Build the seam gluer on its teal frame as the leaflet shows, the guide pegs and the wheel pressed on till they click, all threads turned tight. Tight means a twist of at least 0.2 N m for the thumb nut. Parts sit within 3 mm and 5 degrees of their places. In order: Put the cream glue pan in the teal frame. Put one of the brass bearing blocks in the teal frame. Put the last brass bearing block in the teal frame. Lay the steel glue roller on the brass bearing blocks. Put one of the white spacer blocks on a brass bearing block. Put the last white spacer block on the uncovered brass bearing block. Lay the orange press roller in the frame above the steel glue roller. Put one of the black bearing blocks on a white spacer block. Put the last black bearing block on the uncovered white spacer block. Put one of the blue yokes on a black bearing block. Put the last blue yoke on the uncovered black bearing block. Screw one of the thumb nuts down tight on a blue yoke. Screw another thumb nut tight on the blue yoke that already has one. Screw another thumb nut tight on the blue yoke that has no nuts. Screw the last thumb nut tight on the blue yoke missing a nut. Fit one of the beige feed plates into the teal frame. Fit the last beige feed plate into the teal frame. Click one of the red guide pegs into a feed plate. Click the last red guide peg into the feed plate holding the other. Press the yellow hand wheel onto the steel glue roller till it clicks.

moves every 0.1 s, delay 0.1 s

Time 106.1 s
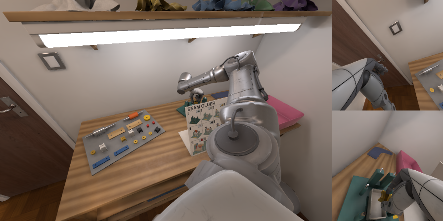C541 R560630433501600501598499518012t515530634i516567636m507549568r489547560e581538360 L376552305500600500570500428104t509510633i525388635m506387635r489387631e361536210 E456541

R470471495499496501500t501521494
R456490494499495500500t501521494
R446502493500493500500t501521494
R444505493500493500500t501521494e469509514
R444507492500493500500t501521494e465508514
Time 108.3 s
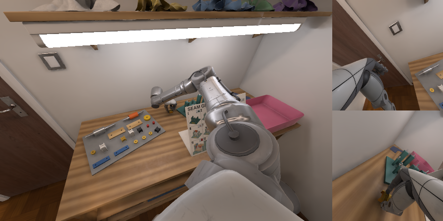C541 R513654426503600501593497536012t515530634i516567636m507549568r489547560e549559370 L376552305500600500570500428104t509510633i525388635m506387635r489387631e361536210 E456541

Rt501521494
R500502499t501521494
R500506498t501521494
R500507498t501521494
R500505499t501521493
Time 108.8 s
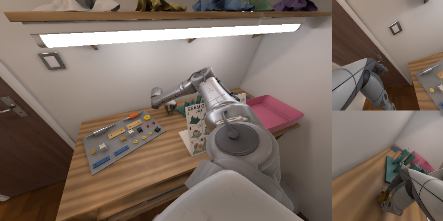C541 R512656426503600501593497536012t515530634i516567636m507549568r489547560e549560370 L376552305500600500570500428104t509510633i525388635m506387635r489387631e361536210 E456541

R501502499t501521493
Rt501521493
Rt501521494
Rt501521494
Rt500516496i502484495
Rt500505499i501495499
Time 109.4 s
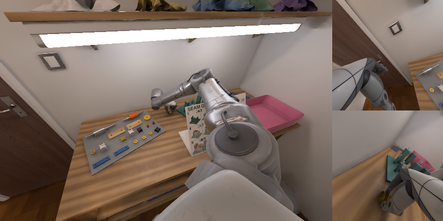C541 R513657426503600501593497536012t515530634i516567636m507549568r489547560e548561370 L376552305500600500570500428104t509510633i525388635m506387635r489387631e361536210 E456541

Rt500500499i500501500
Rt500500499
Rt500499500i500501500
hold
Rt500497500i500502499
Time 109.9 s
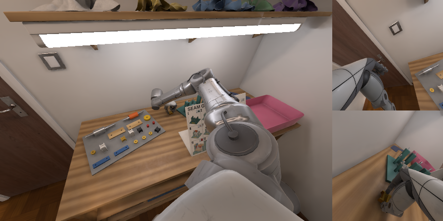C541 R513657426503600501593497536015t515528634i516570636m507549568r489547560e548561370 L376552305500600500570500428104t509510633i525388635m506387635r489387631e361536210 E456541

Rt499495500i500508500m500499503r500498503
Rt499494500i500509500m500499505r500497507
Rm500499506r500497507
Rt500499500m500500507r500499506
Rm500500506r500499504
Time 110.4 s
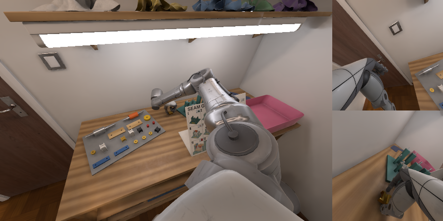C541 R513657426503600501593497536025t514522634i516578636m507548572r489544566e548561370 L376552305500600500570500428104t509510633i525388635m506387635r489387631e361536210 E456541

Rm500500505r500500503
Rr500500502
Rm499500502
hold
Rm500500501
Ri500499500
hold
R500497498
R500491498
